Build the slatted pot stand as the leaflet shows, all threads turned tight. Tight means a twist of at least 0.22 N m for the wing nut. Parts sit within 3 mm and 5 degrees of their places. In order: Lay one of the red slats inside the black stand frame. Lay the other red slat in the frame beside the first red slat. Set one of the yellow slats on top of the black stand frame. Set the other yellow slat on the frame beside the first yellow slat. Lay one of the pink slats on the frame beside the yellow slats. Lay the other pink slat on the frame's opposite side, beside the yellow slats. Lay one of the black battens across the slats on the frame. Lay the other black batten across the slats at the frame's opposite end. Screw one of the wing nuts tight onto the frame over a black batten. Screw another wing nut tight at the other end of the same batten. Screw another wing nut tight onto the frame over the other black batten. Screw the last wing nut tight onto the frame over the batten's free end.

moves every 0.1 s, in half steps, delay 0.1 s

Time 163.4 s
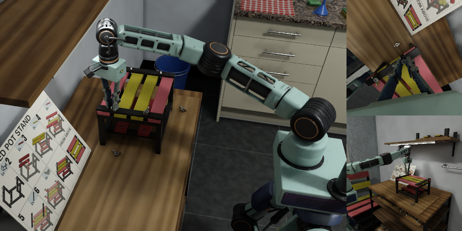C539 R452711521501600500412501547016e536661522

hold
hold
R500500500500512500500
R500500500500522500500
R500500500500518500500
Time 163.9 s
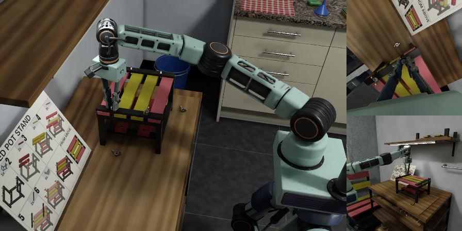C539 R452711521501600500414501551016e536661522

hold
hold
R500500500500504500540
hold
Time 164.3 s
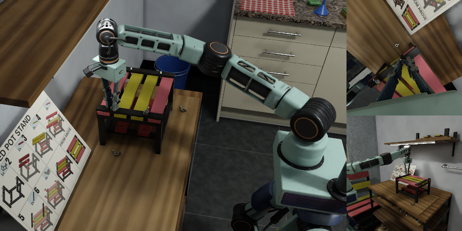C539 R452711521501600500416501555016e536661522

R500500500500502500500
hold
hold
hold
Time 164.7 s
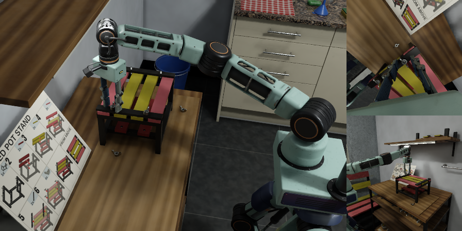C539 R452711521501600500417501556055e536661522

R503498504
R516486512500502500500
R532472526500504500500
R555466545500514500500e552472553
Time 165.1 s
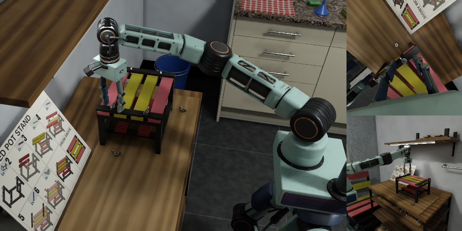C539 R455708523501600500418500557056e539659526

R571472559500526500488e570464567
R580478566498534500500e582458567
R582482567498536500500e585456559
R577486564498536498500e577472548
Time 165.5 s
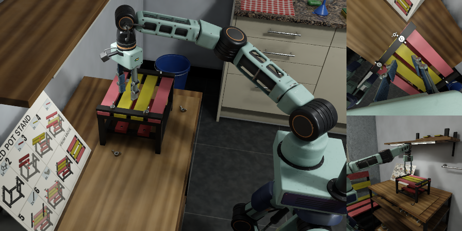C539 R469703535500600500431500572044e557651540

R573490561500536498500
R571494559500538498500
R568494555500536500500
R566496554500536500500
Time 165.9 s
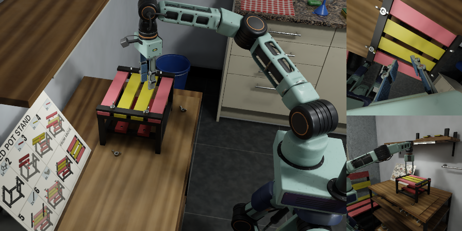C539 R485701549500600500453500588044e573647549

R566500556498536498500
R566504556498536498500
R566508556500538498500e561502520
R564512552500536500500
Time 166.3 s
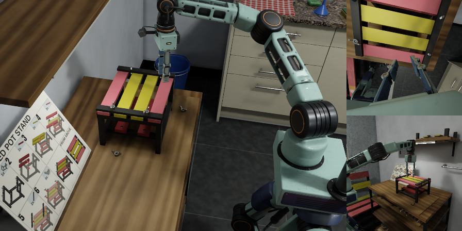C539 R500701561500600499480501598044e588646554

R564522554500536500500
R561536550500536498500
R557550545500536498500
R543566536500536500500
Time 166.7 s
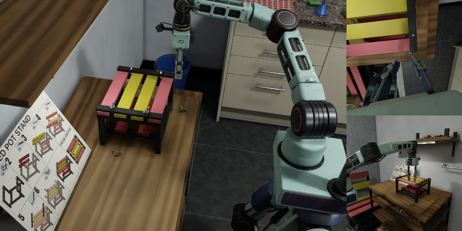C539 R514707572500600499508501600044e600648557

R534584530502538500500e534534515
R521596517502536500500e522540515
R511600509500532500500e512542514
R506594503500528500500e506538511
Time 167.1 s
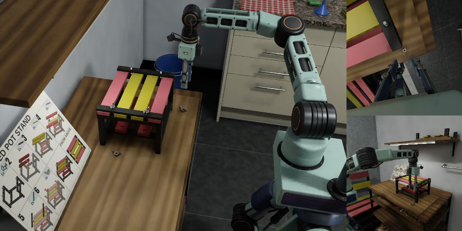C539 R520726577500600500535500594044e606656560

R502578502500522500500e501532508
R502558500e499526506
R500538500e501516504
R500518500500500500500e500508502
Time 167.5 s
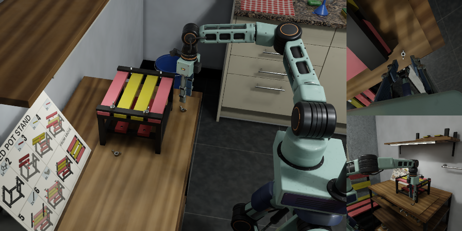C539 R521742578500600499546501589044e606662562

Re500506502
hold
hold
R499518504502506502508
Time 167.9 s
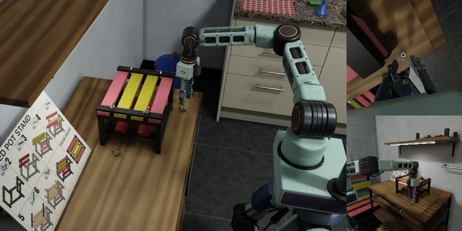C539 R521743578500600499547501588044e606663562

R497536508505514503500
R499546508505516503500
R501548504504514501500
R500540500
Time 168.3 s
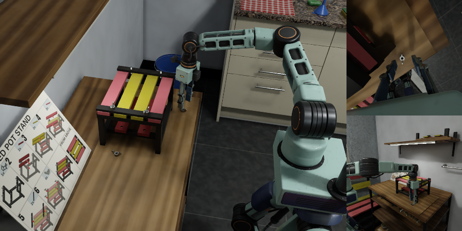C539 R520751579499600502555499584052e606666562

R498530498
R500516500
hold
hold
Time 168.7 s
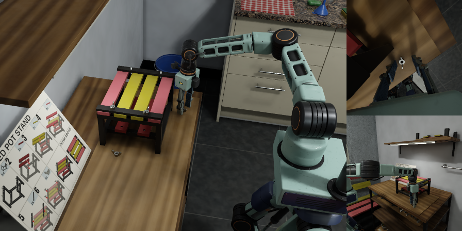C539 R520757579499600502556499583052e606668563

R500498500500500502460
R500498498500500500460
R500500500500500500460
R500500500500500500464
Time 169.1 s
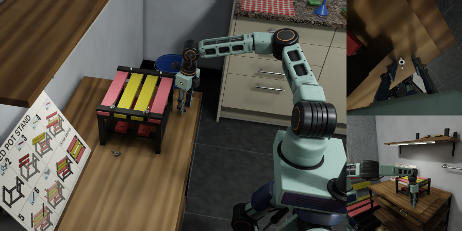C539 R520756579499600503556499583038e606668563

R500500500
hold
hold
hold
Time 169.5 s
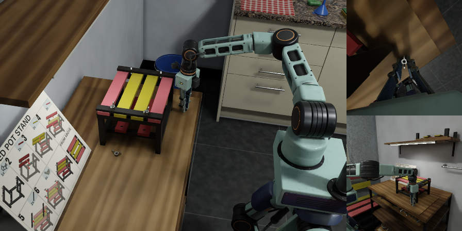C539 R520756579498600503556499583016e606668563

hold
hold
R500474500500496500500
R500446500500488500500e508482497
R500420500500462498500
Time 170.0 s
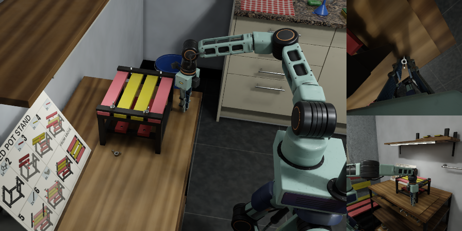C539 R520752579498600503554499584016e607665562

R500408500499436496500
R498404500499422496500
R498410500498418498500e499476494
R498418500498418498500e497482494
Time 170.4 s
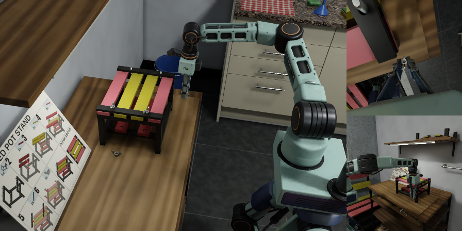C539 R520733579499600502509498600016e607658561

R496422501500418498500e491478493
R492424501500418498500e485480494
R490426501500416498500e479482495
R486428504500416498500e473482492
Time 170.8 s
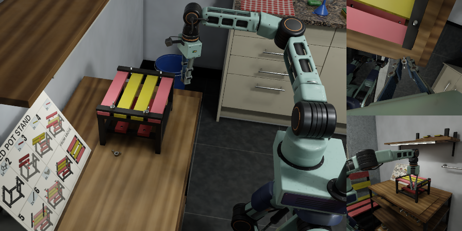C539 R519715579499600501448499586016e604654559

R478430505502418498500e462484491
R463436507502420498500e445478485
R449448511500420498500e432470477
R429468516500418498500
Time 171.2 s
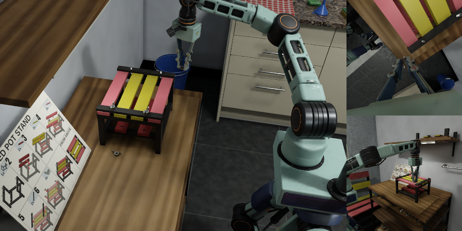C539 R511699581500600500405500533016e593649556

R418490519502420500500
R424518517502434500500
R437532515502448502500
R461534509502472502500
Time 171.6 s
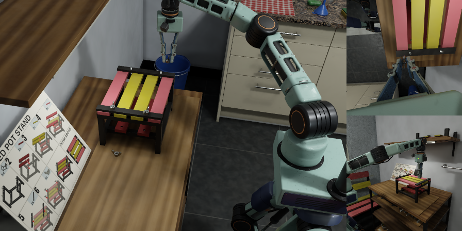C539 R496700584500600499401500486016e573652551

R483528506
R494516503500498500500
hold
hold
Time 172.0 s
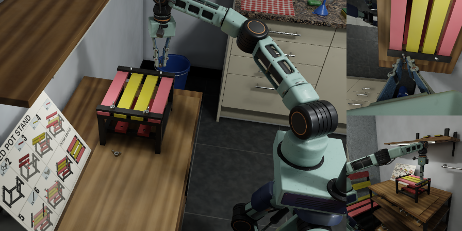C539 R493705585500600499402500478016e570654550

hold
hold
hold
R500502498
R501504494
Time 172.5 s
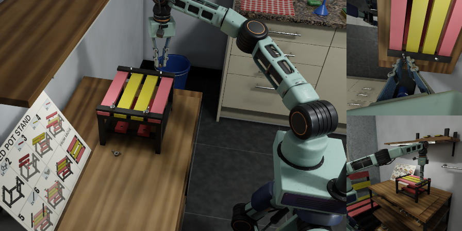C539 R493705585500600499402500478016e571654550

R503504490
R503504490
R503504490
R503508492
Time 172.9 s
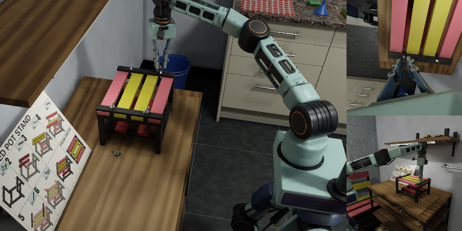C539 R493706583500600500402500478016e573654551

R501510494
R500510498
R500510500
R500512500
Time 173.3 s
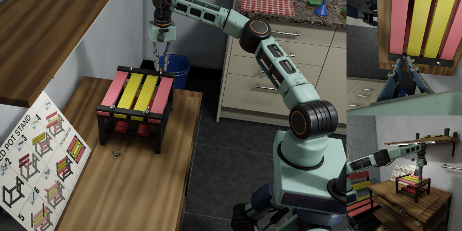C539 R493708582500600499402500478016e574655552

R500512500
R500510500
hold
R500508500
hold
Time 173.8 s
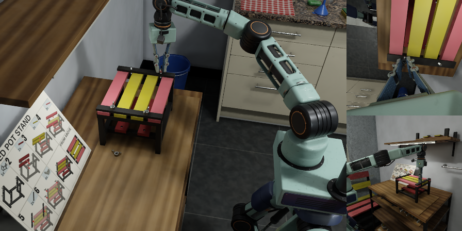C539 R493709582500600500402500478016e574656552

R500508500500500500500
hold
R500508500500508500500
R500506500500546500500
R500506500500586500500
R500506500500604500500
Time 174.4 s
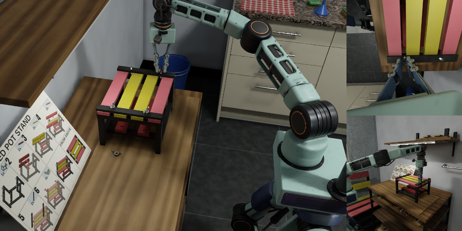C539 R493709582500600500401500511016e575655552

R500506500500610500500e504496499
R500506500500610500500
R500506500500610500500
R500506500500610500500
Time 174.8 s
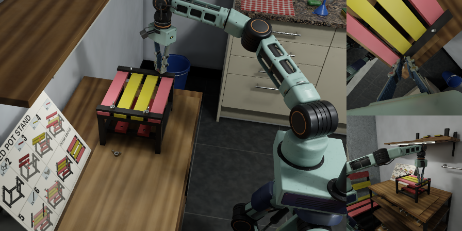C539 R493709582500600500440500580016e575653552

R500504500500610500500e504498499
R500504500500610500500
R500504500500610500500
R500504500500608500500
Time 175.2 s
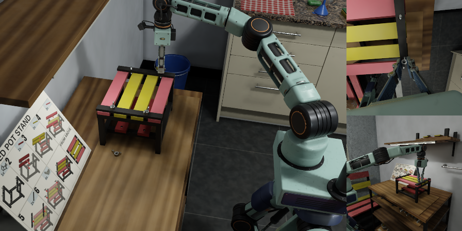C539 R493710582500600499528501596016e575652551

R500504500500608500500
R500504500500610500500
R500502500500610500500
R500502500500612500500e500494498
